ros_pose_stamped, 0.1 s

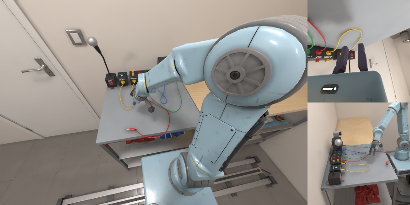R 413 206 99, 30 36 -88, -78 62 -1, 25. Camera 17 170 535, 65 -12 -75, -18 -98 0
pose: {position: {x: 0.4129, y: 0.2055, z: 0.0995}, orientation: {x: -0.424, y: 0.873, z: 0.102, w: 0.220}}
gripper: {position: 0.0255}

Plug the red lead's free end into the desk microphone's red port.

pose: {position: {x: 0.3683, y: 0.2134, z: 0.1015}, orientation: {x: -0.491, y: 0.837, z: 0.119, w: 0.212}}
